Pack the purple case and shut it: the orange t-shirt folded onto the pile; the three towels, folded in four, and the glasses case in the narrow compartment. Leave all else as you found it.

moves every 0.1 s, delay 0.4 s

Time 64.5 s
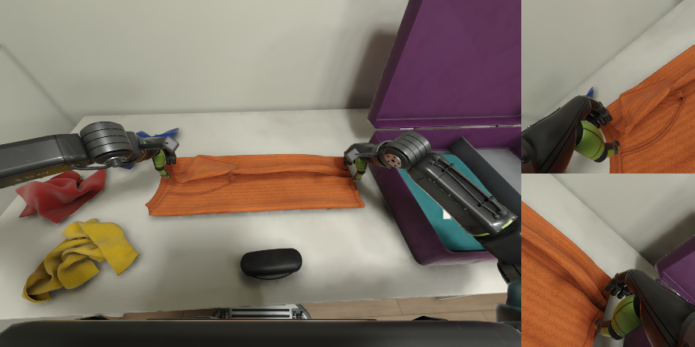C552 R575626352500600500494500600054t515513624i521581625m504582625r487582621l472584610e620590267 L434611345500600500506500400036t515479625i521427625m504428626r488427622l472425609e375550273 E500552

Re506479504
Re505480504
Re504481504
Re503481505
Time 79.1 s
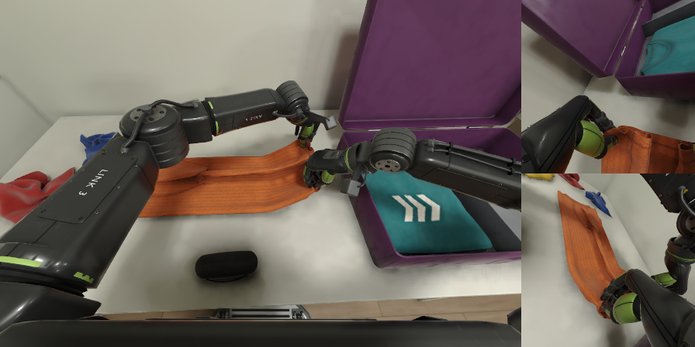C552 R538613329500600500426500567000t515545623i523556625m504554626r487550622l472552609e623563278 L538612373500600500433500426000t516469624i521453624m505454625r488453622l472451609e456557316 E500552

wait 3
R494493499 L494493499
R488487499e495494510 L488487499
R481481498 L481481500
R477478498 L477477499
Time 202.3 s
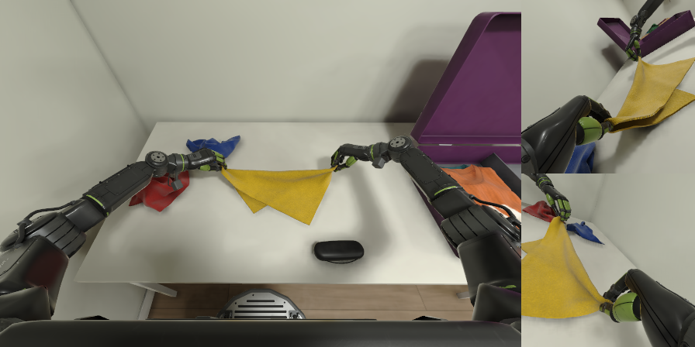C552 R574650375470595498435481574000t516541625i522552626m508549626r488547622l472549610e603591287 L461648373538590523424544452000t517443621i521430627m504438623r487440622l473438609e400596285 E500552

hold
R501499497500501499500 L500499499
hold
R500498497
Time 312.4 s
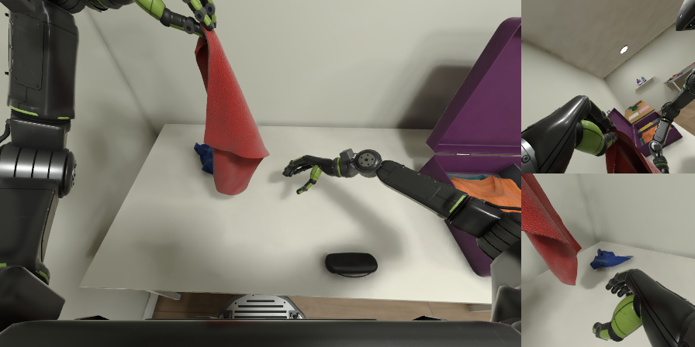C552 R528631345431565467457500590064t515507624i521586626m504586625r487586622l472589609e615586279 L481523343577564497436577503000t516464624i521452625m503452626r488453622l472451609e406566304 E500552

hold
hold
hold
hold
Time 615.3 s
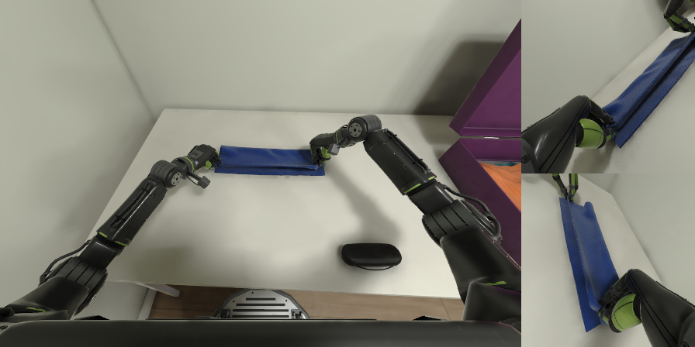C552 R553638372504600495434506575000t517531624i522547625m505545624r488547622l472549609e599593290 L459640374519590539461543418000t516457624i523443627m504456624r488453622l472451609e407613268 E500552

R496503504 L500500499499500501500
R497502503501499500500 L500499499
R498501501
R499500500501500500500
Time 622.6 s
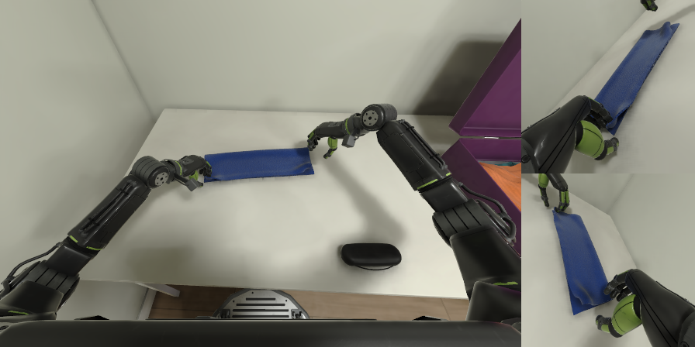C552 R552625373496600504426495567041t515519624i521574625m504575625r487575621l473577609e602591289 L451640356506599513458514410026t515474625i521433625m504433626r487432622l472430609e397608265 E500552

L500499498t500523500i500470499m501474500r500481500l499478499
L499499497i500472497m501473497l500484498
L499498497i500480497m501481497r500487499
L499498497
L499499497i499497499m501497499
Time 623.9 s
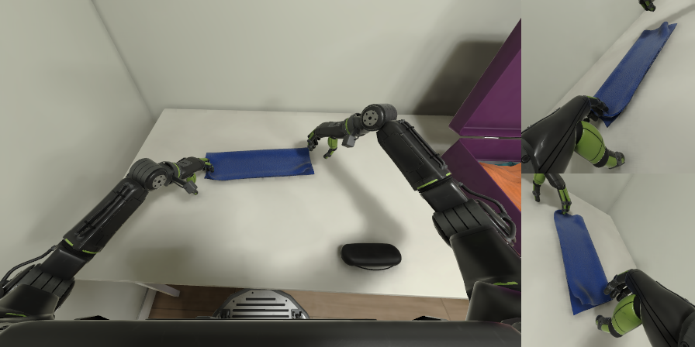C552 R552625373496600503426495567041t515519624i521574625m504575625r487575621l473577609e602591289 L450640354506599512458514410081t515498625i521402624m504402624r487408621l472408608e396607263 E500552

L499499498
L499499498i499501500
hold
Lm500499499
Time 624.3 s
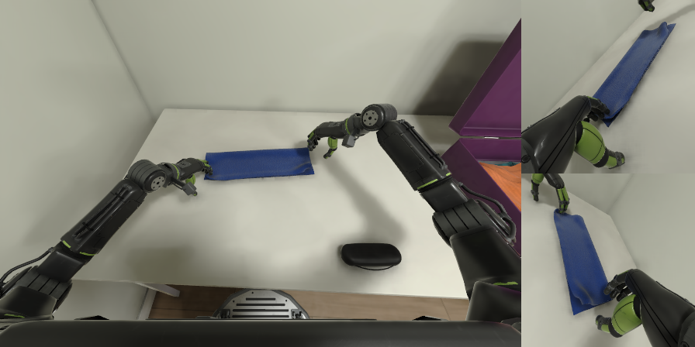C552 R552625373496600503426495567041t515519624i521574625m504575625r487575621l473577609e602591289 L450640353506599512458514410074t515498625i521408625m504409626r487408621l472408608e395607262 E500552

hold
Lm499499499
hold
Li500499500m500499500
L500496501501500500500
L500493502m500498501
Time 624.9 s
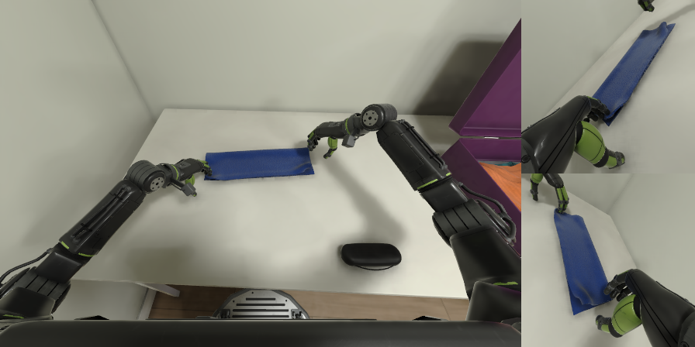C552 R552625373496600504426495567041t515519624i521574625m504575625r487575621l473577609e602591289 L449640352506599512458514410074t515498625i521409625m504409625r487408621l472408608e395607262 E500552

L500489502502500499500
L500487502503500499500m500499500
L499485501503500499500
L499483500502500499500m500501500
L499484499502500499500
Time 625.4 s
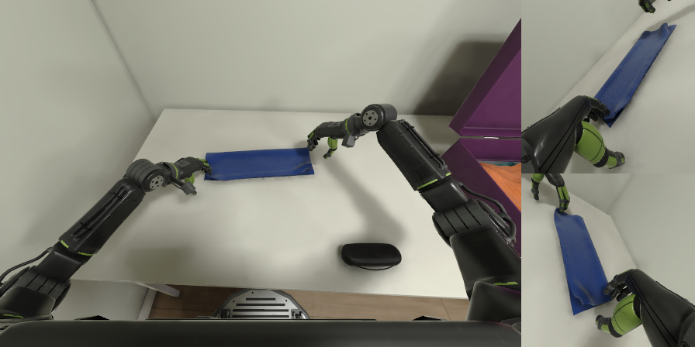C552 R552625373496600504426495567041t515519624i521574625m504575625r487575621l473577609e602591289 L449639353506599513458515410075t515498625i521408626m504408625r487408621l472408608e395607262 E500552

L499486499
L499489499501500499500
L499491499
L500495499
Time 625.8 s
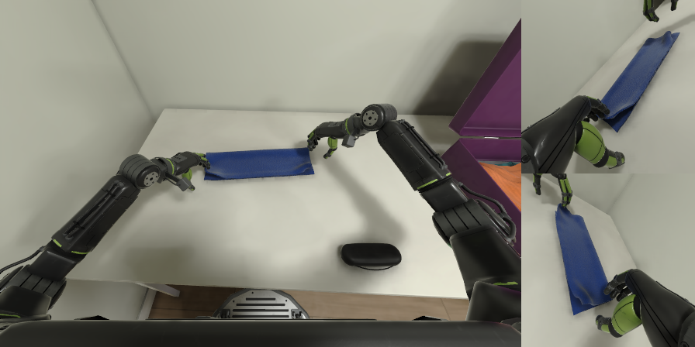C552 R552625373496600504426495567041t515519624i521574625m504575625r487575621l473577609e602591289 L449632354508598517458519411075t515498625i521408625m504408625r487408621l472408608e394606262 E500552

hold
hold
L500499499
hold
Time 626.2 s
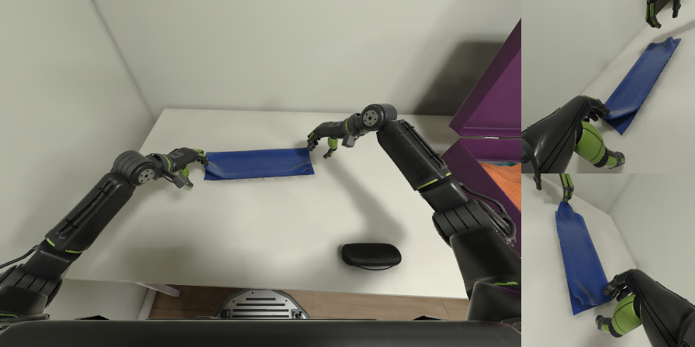C552 R552625373496600503426495567041t515519624i521574625m504575625r487575621l473577609e602591289 L449628354509598518459521411075t515498625i521408625m504408626r487408621l472408608e393604262 E500552

L502499498 B501502500
L504499496 B503504500
L505499494 B505506500
L506500493 B506508499
L509500492 B507510499
L510499491 B508511499
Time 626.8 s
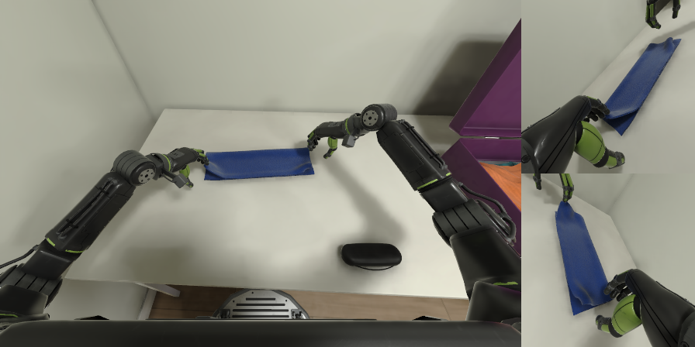C552 R552625373496600504426495567041t515519624i521574625m504575625r487575621l473577609e602591289 L449628354509598518458521411075t515498625i521408625m504408626r487408621l472408608e393604263 E500552

L510498490 B509512500
L509498491 B508511500
L509499492 B507510500
L508499492 B506509499
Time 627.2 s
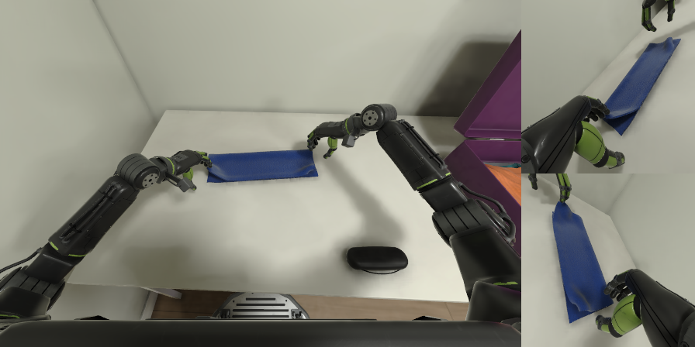C552 R552625373496600503426495567041t515519624i521574625m504575625r487575621l473577609e603591289 L453628351509598518459520411075t515498625i521408625m504408626r487408621l472408608e394605261 E500552

L507499493 B505507499
B503504500
L502499498
hold
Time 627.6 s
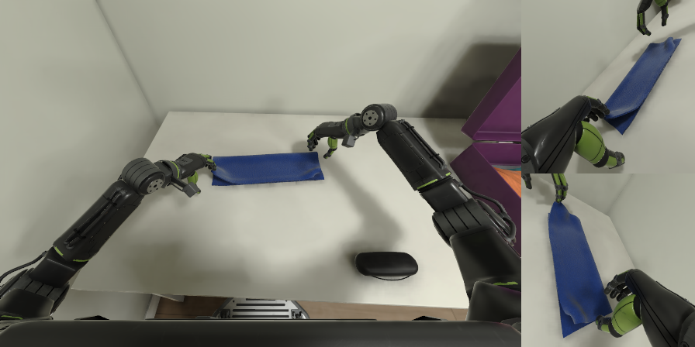C552 R552625373496600503426495567041t515519624i521574625m504575625r487575621l473577609e603591289 L457628347509598518459521411075t515498625i521408625m504408626r487408621l472408608e396607260 E500552

hold
hold
hold
R499499499t500499500i500502500m500502500r500502500l500501500
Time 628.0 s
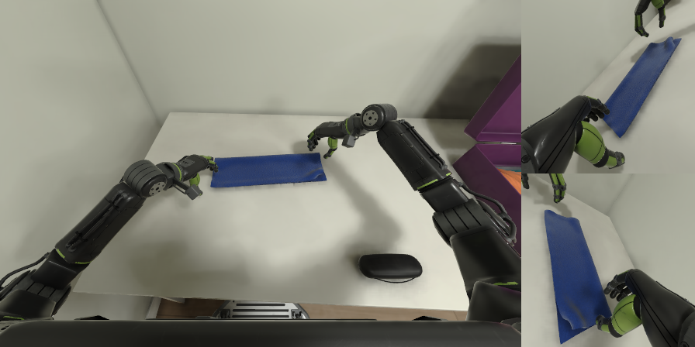C552 R553625373496600503426495567041t515519624i521574625m504575625r487575621l473577609e603591289 L458628346509598518459521411075t515498625i521408625m504408626r487408621l472408608e396608260 E500552

R495499499500497500500t500487500i500513500m500513500r500513500l500512500 L499497499
R489498498500494500500t500486500i500515500m500515500r500514500 L499494498500499500500
R482498497500491500500i500511500m500511500r500511500 L498491498500498500500
R478498497500489499500t500495500l500504499 L497490498499498501500
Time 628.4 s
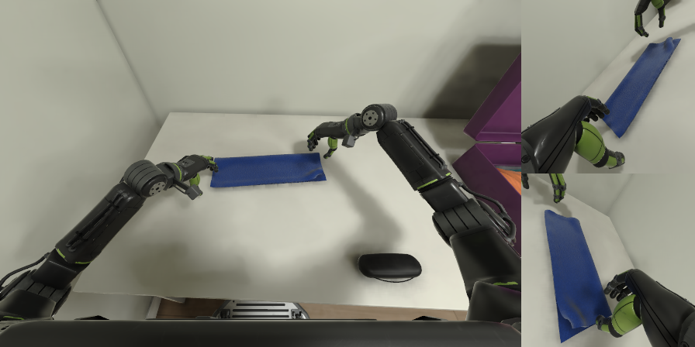C552 R552625373496600503426495567041t515519624i521574625m504575625r487575621l473577609e602591289 L458628346509598518459520411075t515498625i521408625m504408626r487408621l472408608e395608261 E500552

R474498496500487499500 L496489497499498501500
R472498496500486499500 L495488496499497500500
R471499496500485500500 L495487495499497500500
R472499497499486500500 L495488495499497501500
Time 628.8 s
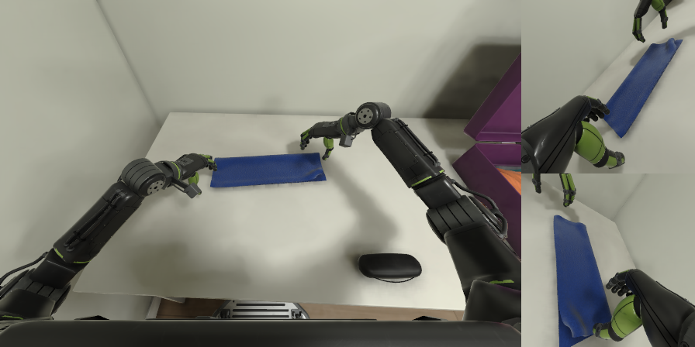C552 R547625372496600503420495559068t515506624i521589625m504589625r487589622l472589609e600591291 L457626346509598518460520411075t515498625i521408625m504408626r487408621l472408608e395607261 E500552

R472499497499485499500 L494489495
R472499497500485499500 L493489494500498500500
R472500497500486500500 L492488493499496500500
R472503496500486500500 L492489492498495501500
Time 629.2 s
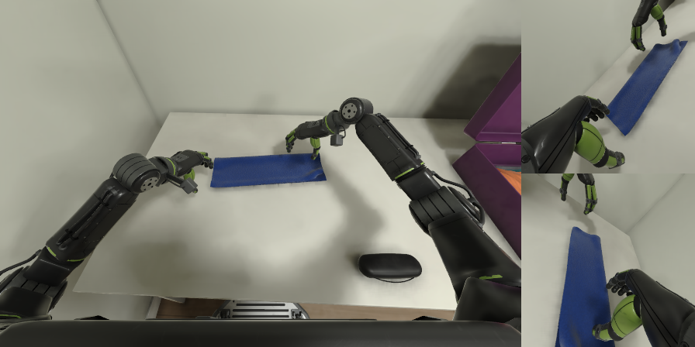C552 R535625371496600502409496541070t515504625i521589625m504589625r487590622l472591609e593590296 L455621344507598517463518409075t515498625i521408625m504408626r487408621l472408608e394606262 E500552

R473507497500486500500 L492489492499494501500
R474510497500486500500 L491490491499494500500
R476511498500487501500 L490491491498494500500
R479511498500488500500 L490492491498495501500
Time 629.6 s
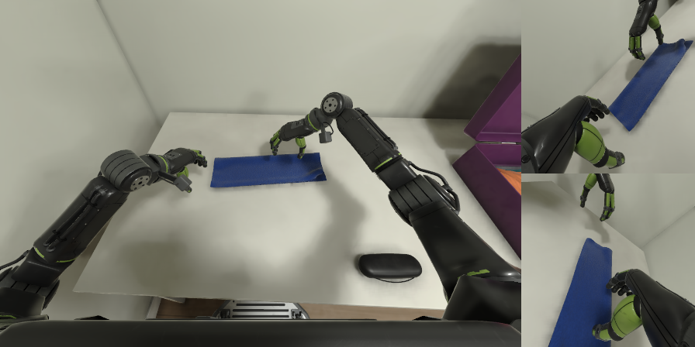C552 R523626370497600500402497521070t515504625i521589625m504589625r487590622l472591609e584589302 L452616342506599516468517407075t515498625i521408625m504408626r487408621l472408608e392604262 E500552

R484510498500490500500 L492493492499497501500
R488506498501493500500 L495495494500498501500
R494503498 L498496497500498500500
R499500499
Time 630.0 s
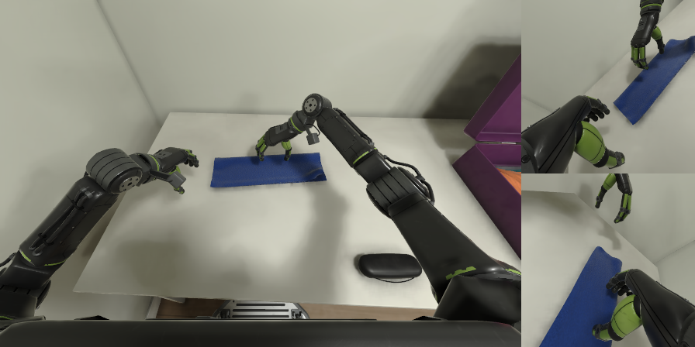C552 R512630370496600500400496501070t515504625i521589625m504589625r487590622l472591609e573588307 L448613338504599514476515404075t515498625i521408625m504408626r487408621l472408608e390602261 E500552

hold
hold
hold
hold
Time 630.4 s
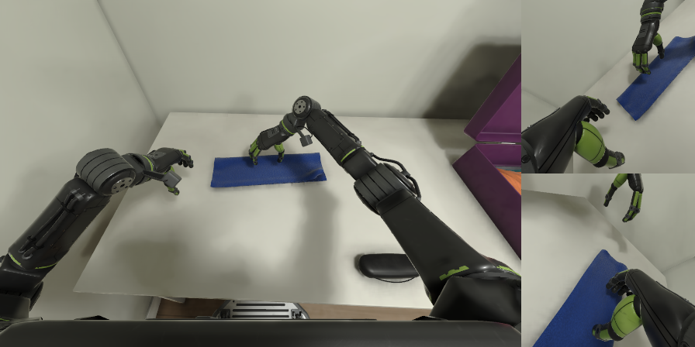C552 R508633369497600500400497492070t515504625i521589625m504589625r487590622l472591609e566587308 L446611336503599514479514403075t515498625i521408625m504408626r487408621l472408608e389601259 E500552

R502499499
L502499499
hold
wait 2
R501502499
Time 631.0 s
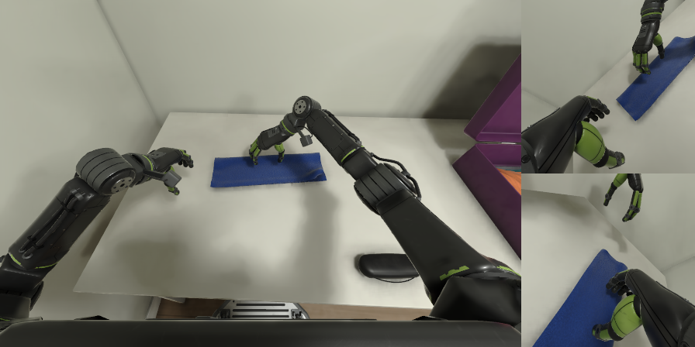C552 R508633369497600500400497493070t515504625i521589625m504589625r487590622l472591609e566587308 L446611336503599514479514403075t515498625i521408625m504408626r487408621l472408608e389601260 E500552

R501505499
R501508499
R501510499
R500512499
R500513499
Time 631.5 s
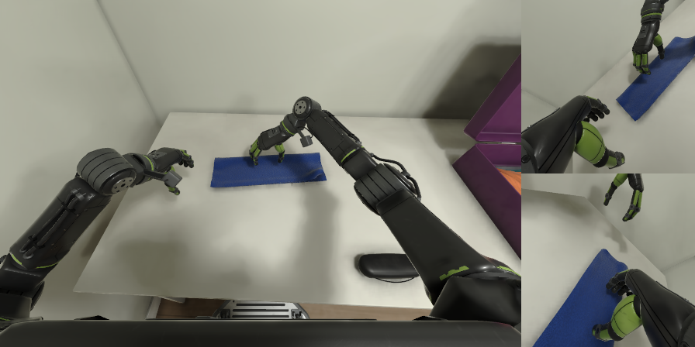C552 R508634369497600500400497493070t515504625i521589625m504589625r487590622l472591609e566587308 L446611336503599514479514403075t515498625i521408625m504408626r487408621l472408608e389601260 E500552

R501512499
R501511499
R501508499
R501505499
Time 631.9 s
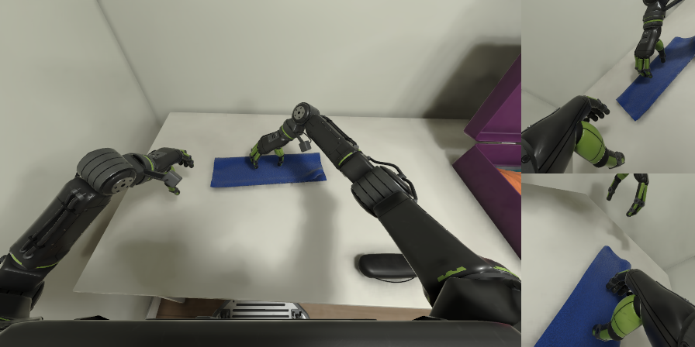C552 R508638369497600500400497493070t515504625i521589625m504589625r487590622l472591609e565588308 L446611336503599514479514403075t515498625i521408625m504408626r487408621l472408608e389601260 E500552

R501503499
hold
hold
Rt500504500i500495500m500495500r500495500l500495501
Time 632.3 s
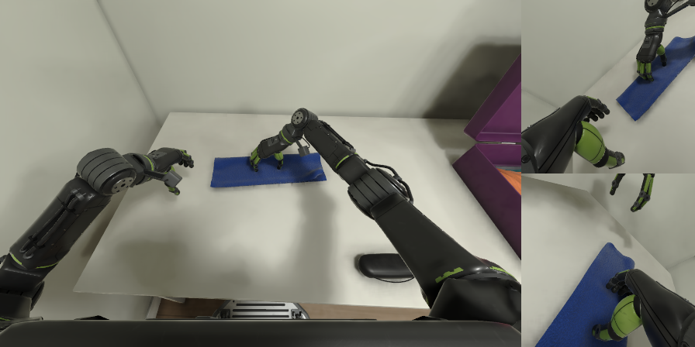C552 R508643369497600500400497493070t515504625i521589625m504589625r487590622l472591609e563589307 L446611336503599514479514403075t515498625i521408625m504408626r487408621l472408608e389601260 E500552

Rl500495501
Rt500505500i500495500m500495500r500495500l500497500
Ri500495500m500495500r500495500l500501499
Rt500505500i500495500m500495500r500495500l499503498
Rt500505500i500495500m500495500r500495500l499506498
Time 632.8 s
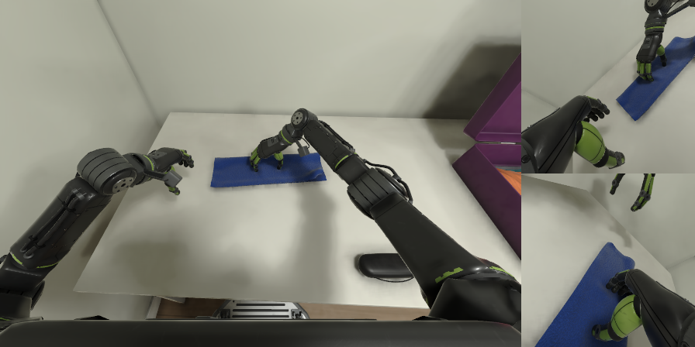C552 R508643370497600500400497493070t515504624i521588625m504588625r487589622l472589609e563589308 L446611337503599514479514403075t515498625i521408625m504408626r487408621l472408608e389601260 E500552

Rt500506500i500495500m500495500r500495500l499508498
Rt500506500i500495500m500495500r500495500
Rt500501500i500495500m500495500r500495500
Ri500495500m500495500r500495500
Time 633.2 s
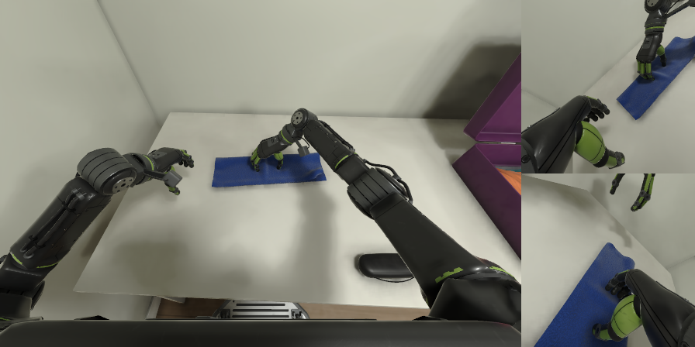C552 R508643370497600500400497493062t515505624i521583625m504583625r487582622l473582611e563589308 L446611337503599514479514403075t515498625i521408625m504408626r487408621l472408608e389601260 E500552

Ri500495500m500495500r500495500
Ri500495500m500495500r500495500
Ri500495500m500495500r500495500
Ri500495500m500495500r500495500
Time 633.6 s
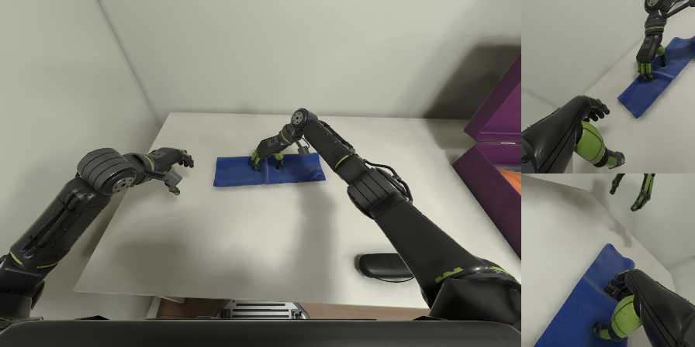C552 R508643370497600500400497493056t515508624i521579625m504578625r487576622l472589609e563589308 L446611337503599514479514403075t515498625i521408625m504408626r487408621l472408608e389601260 E500552

Ri500495500m500495500r500495500
Ri500494500m500495500r500495500
Ri500494500m500495500r500495500
Ri500494500m500495500r500495500
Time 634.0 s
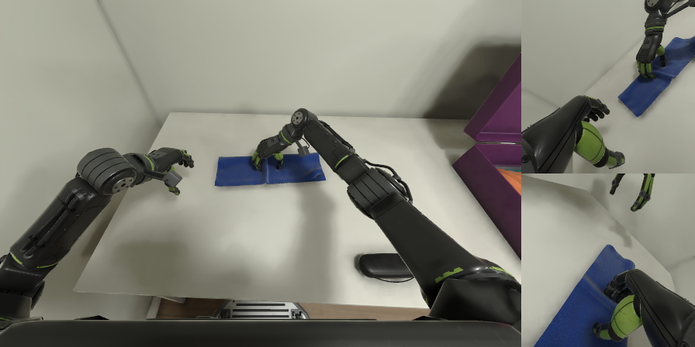C552 R508643370497600500400497493051t515507624i521573626m504572625r487569622l472590609e563589308 L446611337503599514479514403075t515498625i521408625m504408626r487408621l472408608e389601260 E500552

Ri500494500m500495500r500495500
Ri500493500m500495500r500494500
Ri500493499m500495500r500494500
Ri500493499m500495500r500494500
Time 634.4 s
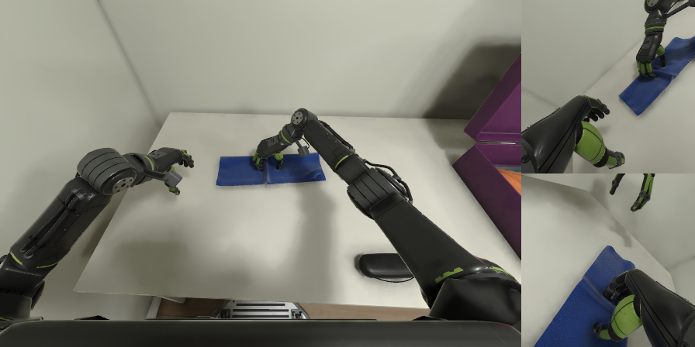C552 R508643370497600500400497493045t515507624i521567626m504566625r487563622l472590609e563589308 L446611337503599514479514403075t515498625i521408625m504408626r487408621l472408608e389601260 E500552

Ri500493499m500495500r500494500
Rm500495500r500494500
Ri500495500m500495500r500494499
Ri500495500m500495500
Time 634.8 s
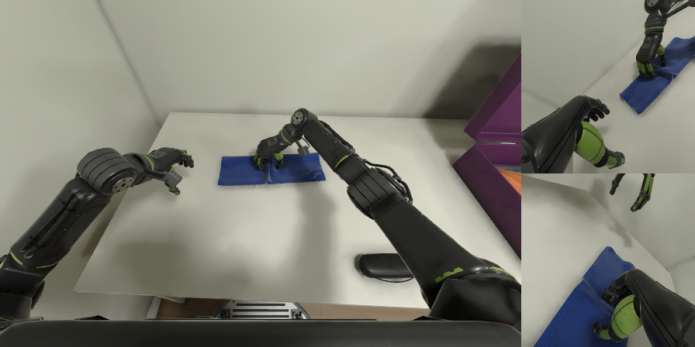C552 R508643370497600500400497493039t515507624i521561626m504560625r487557622l472590609e563589308 L446611337503599514479514403075t515498625i521408625m504408626r487408621l472408608e389601260 E500552

Ri500495500m500495500
Ri500494499m500495500r500499500
Rt500507500i500497499m500499500
Rt501522498i499492497m500496498
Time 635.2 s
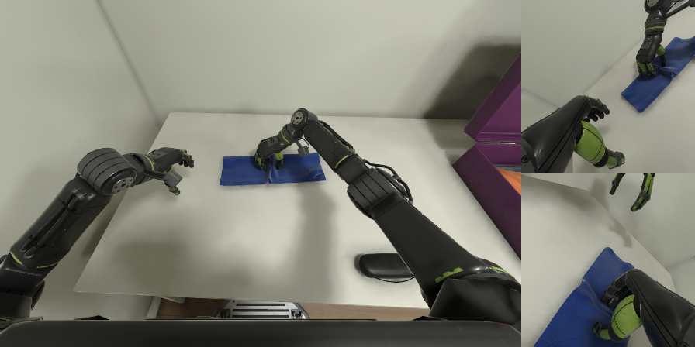C552 R508643370497600500400497493032t515507624i521554625m504554625r487549622l472590609e563589308 L446611337503599514479514403075t515498625i521408625m504408626r487408621l472408608e389601260 E500552

Rt502538493i498485493m501492496l500499500
Rt504546486i497481489m501488494l501498501
Rt504540487m501488495
Rt503538487l500498501
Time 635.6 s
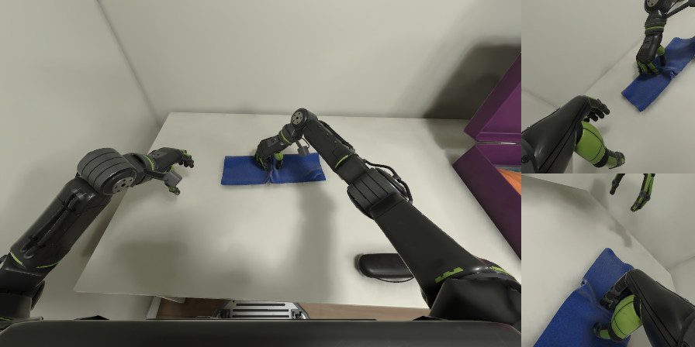C552 R508643370497600500400497493026t515507624i521548625m504549625r487547621l472590609e563589308 L446611337503599514479514403075t515498625i521408625m504408626r487408621l472408608e389601260 E500552

Rt503537486
Rt503538485l500499500
Rt503539485l501501500
hold
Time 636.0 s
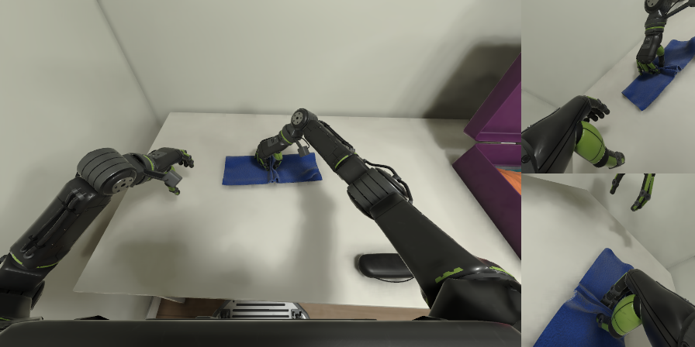C552 R508644370497600500400497493009t516522624i521546624m505546625r487547622l472589609e563589308 L446611336503599514479514403075t515498625i521408625m504408626r487408621l472408608e389601260 E500552

hold
hold
hold
hold
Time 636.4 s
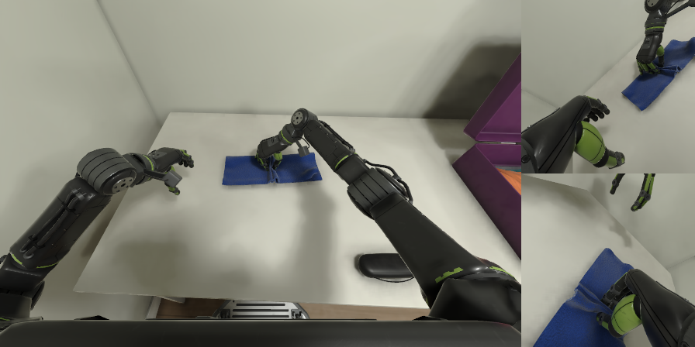C552 R508643370497600500400497493008t516524624i521547624m505546625r487547622l472587610e563589308 L446611336503599514479514403075t515498625i521408625m504408626r487408621l472408608e389601260 E500552

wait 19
R501498498
R501494498
R501489499
R501483499m501489493
R501479499
R501479499
R501478499
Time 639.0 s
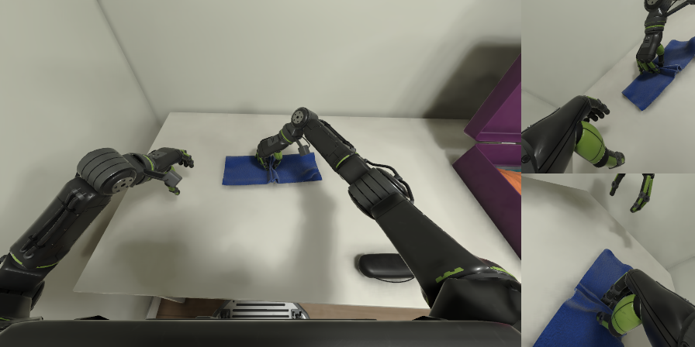C552 R508642369497600500400497493008t517524624i522547625m505547626r487547622l472587610e564589307 L446611336503599514479514403075t515498625i521408625m504408626r487408621l472408608e389601260 E500552

R501478499
R501478499e505490504
R501479499
R501479499
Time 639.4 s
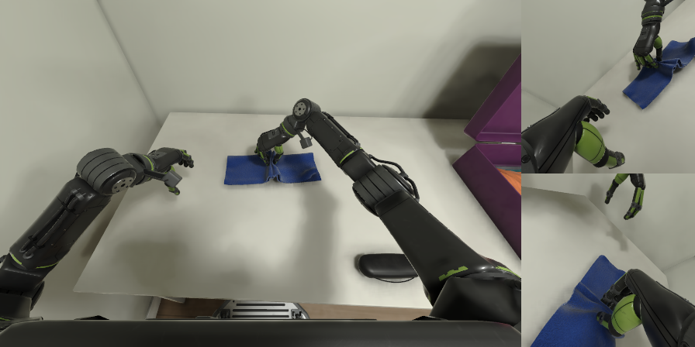C552 R508634369497600500400497493008t516524624i522548625m503546625r487547622l472587610e566587308 L446611336503599514479514403075t515498625i521408625m504408626r487408621l472408608e389601260 E500552

R500482498
R501485498
R501490499
R501494499
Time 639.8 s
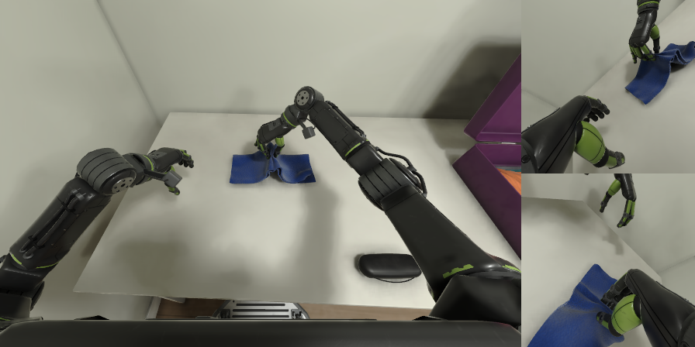C552 R508625369497600500400497493008t516524624i522548625m503546625r487547622l472587610e568584309 L446611336503599514479514403075t515498625i521408625m504408626r487408621l472408608e389601260 E500552

hold
hold
hold
hold
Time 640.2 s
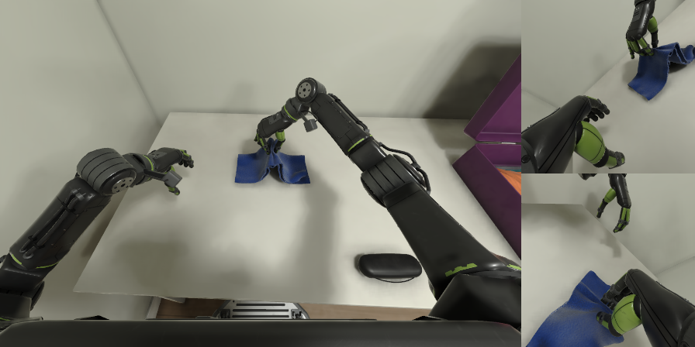C552 R508620369497600500400497493008t516524624i522548625m503546625r487547622l472587610e569582310 L446611336503599514479514403075t515498625i521408625m504408626r487408621l472408608e389601260 E500552

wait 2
R501493499
R501487499
R501480499500500501500
R501475498
R502471498500500501500
R503470497500501501500
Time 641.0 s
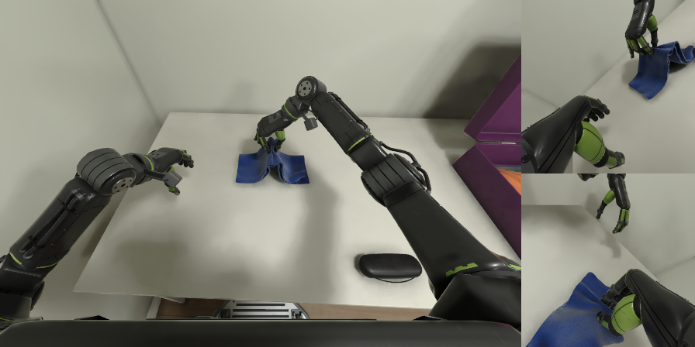C552 R508618369497600500400497493008t516524624i522548625m503546625r487547622l472587610e569581310 L446611336503599514479514403075t515498625i521408625m504408626r487408621l472408608e389601260 E500552

R504469496500504501500
R505468495500507502500
R507467495500510502500
R509468494500511502500
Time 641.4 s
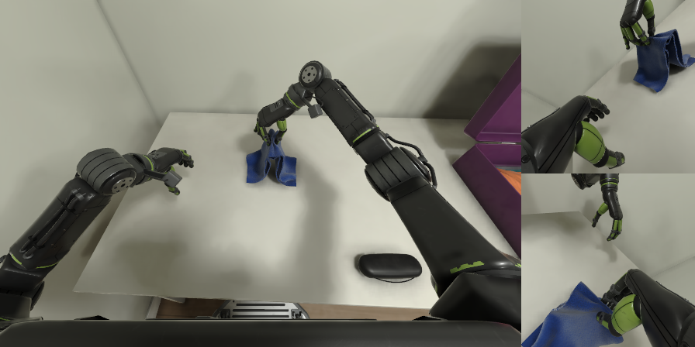C552 R508608369495600500400495493008t516524624i522548625m503546625r487547622l472587610e569578311 L446611336503599514479514403075t515498625i521408625m504408626r487408621l472408608e389601260 E500552

R510474494500512502500e518495497
R511481494500513502500
R511488493500513501500
R511491494501514501500
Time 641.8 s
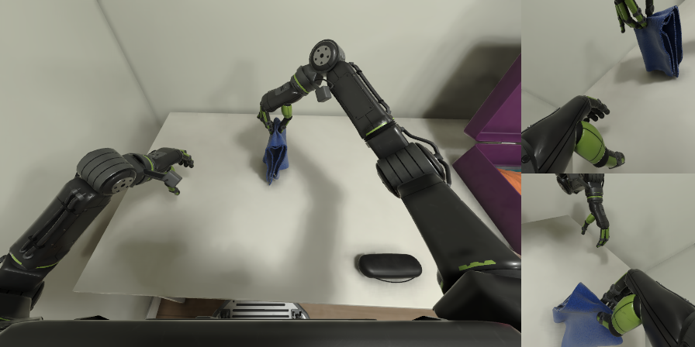C552 R510595367493600500400493504008t515524624i522548625m503547625r487547622l472587610e574575312 L446611336503599514479514403075t515498625i521408625m504408626r487408621l472408608e389601260 E500552

R510492494501515501500
R510493494500515501500
R511494494500515500500
R512494494501515500500
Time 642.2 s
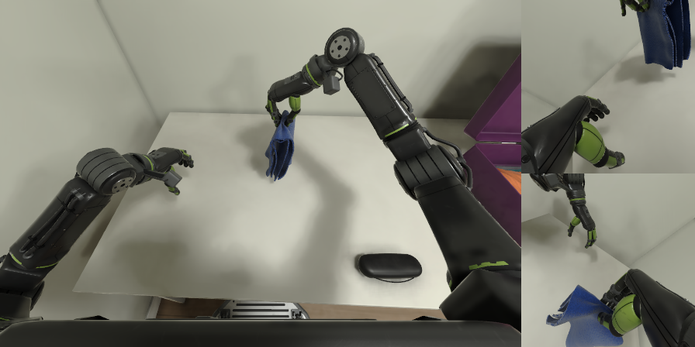C552 R514588365491600502403491523008t514525624i522548625m503547626r487547622l472587610e582574309 L446611336503599514479514403075t515498625i521408625m504408626r487408621l472408608e389601260 E500552

R512493494501515501500
R511494494500515501500
R512495493500515500500
R512495493500515500500t508537485
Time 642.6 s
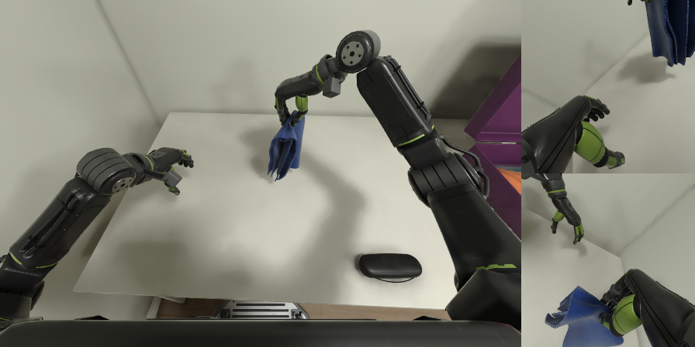C552 R518585363492600505410490544008t512525623i522547625m503548626r487548622l472587610e588576306 L446611336503599514479514403075t515498625i521408625m504408626r487408621l472408608e389601260 E500552

R512495494501515500500
R512496494501515500500
R513496493500515501500
R514496493500515501500
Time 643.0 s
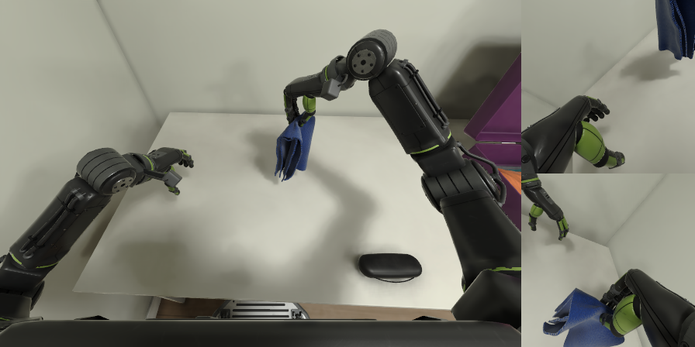C552 R523583361492599507421489560007t510525623i522547624m503548626r487548622l472587610e594577303 L446611336503599514479514403075t515498625i521408625m504408626r487408621l472408608e389601260 E500552

R513496494501515500500
R513496494501515500500
R514497493500515500500
R514497493500515500500i497481490
